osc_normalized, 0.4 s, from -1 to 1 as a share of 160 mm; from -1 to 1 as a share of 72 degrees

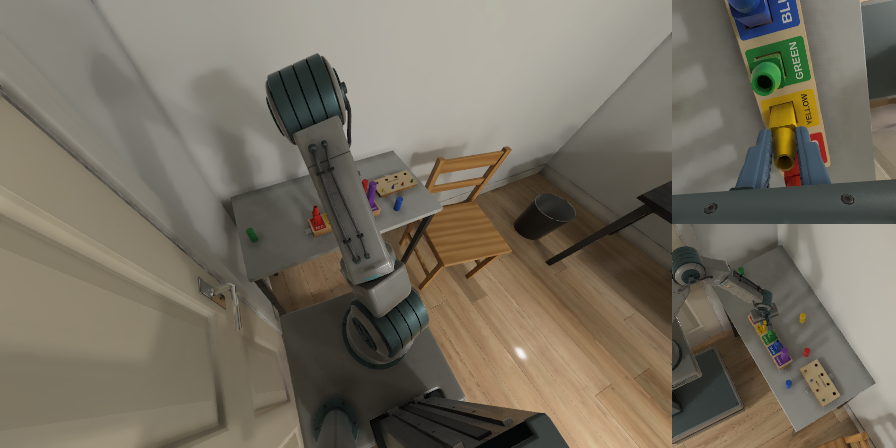R 514 -31 106, -1 1 -100, -100 9 1, 21. Base. Head -19 55. Camera -9 127 774, 54 -18 -82, -32 -95 0

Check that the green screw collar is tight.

[0.007, -0.053, 0.019, -0.002, 0.000, 0.035, 0.24, 0.000, 0.000, 0.000, 0.000, 0.000]
